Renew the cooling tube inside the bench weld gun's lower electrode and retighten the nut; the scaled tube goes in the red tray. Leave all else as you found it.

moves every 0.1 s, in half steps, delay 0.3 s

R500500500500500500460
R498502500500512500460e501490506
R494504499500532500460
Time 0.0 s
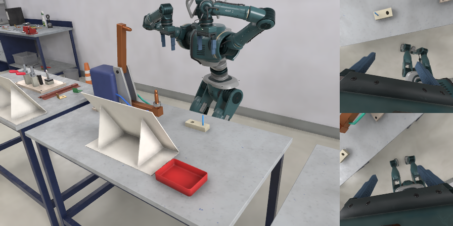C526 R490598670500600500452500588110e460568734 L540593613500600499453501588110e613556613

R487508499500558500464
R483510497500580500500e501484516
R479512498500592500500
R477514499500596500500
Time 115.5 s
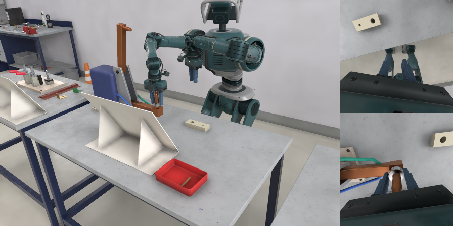C526 R473651586501600501583500444039e469583659 L522631611500600500459500591030e566577549

R496500493498608502500
R502500500500474500500
R506500501500426498490
R506500501500452498490
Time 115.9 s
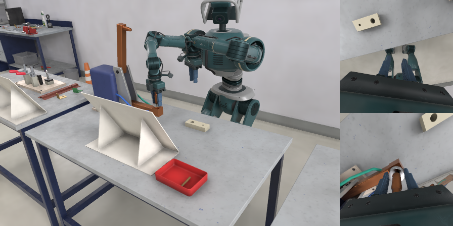C526 R473651585500600501541501409039e470581659 L522631611500600500459500591030e566577549

R507500503500490498490
hold
R505500503500504498500
R505500503500522498500
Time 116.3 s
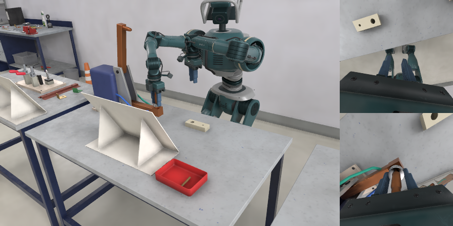C526 R473651585500600501560501420038e469582659 L522631611500600500459500591030e566577549

R507500503500538498500
R507500503500544498500
R507500503500546498500
R507500503500548498500
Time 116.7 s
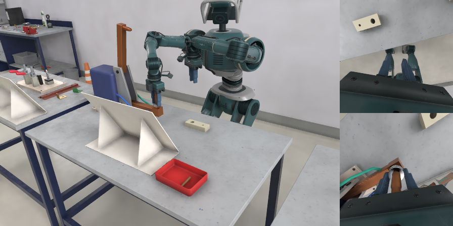C526 R473651585500600501550501414038e469582659 L522631611500600500459500591030e566577549

R506500501500550498500
R506500501502552498500
R506500501502546498500
R502500500500528500500
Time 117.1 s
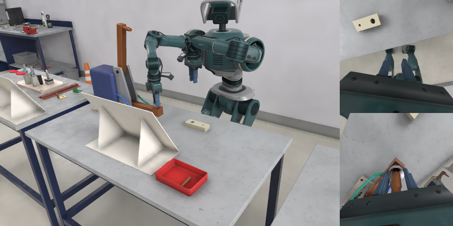C526 R473651585500600500520500402038e469581659 L522631611500600500459500591030e566577549

hold
hold
R500500500500504500520
hold
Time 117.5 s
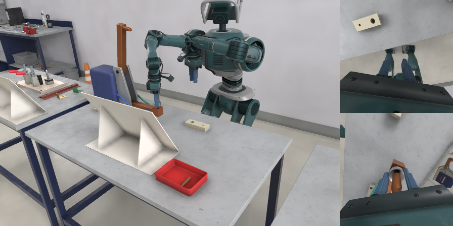C526 R473651585501600500497500400039e470580659 L522631611500600500459500591030e566577549

hold
hold
hold
R500484500
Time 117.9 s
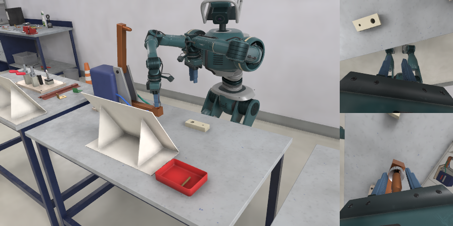C526 R473651585501600500495500400057e470580659 L522631611500600500459500591030e566577549

R500460500
R498434500
R498418500e513458505
R501412504
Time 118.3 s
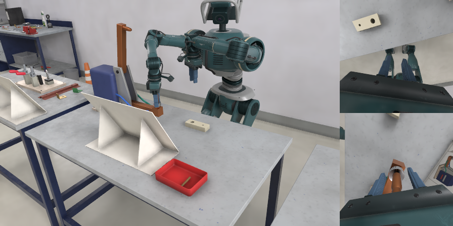C526 R473648585501600500495500400059e470578659 L522631611500600500459500591030e566577549

R502412512
R509428541
R516450576
R521470598
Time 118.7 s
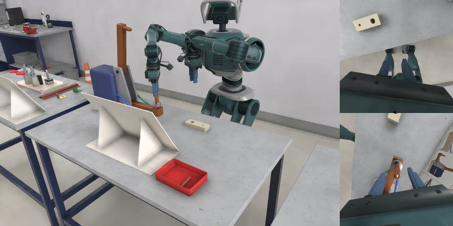C526 R473631586501600500495500400059e472569662 L522631611500600500459500591030e566577549

R524482605
R527488607
R525488609
R522490593
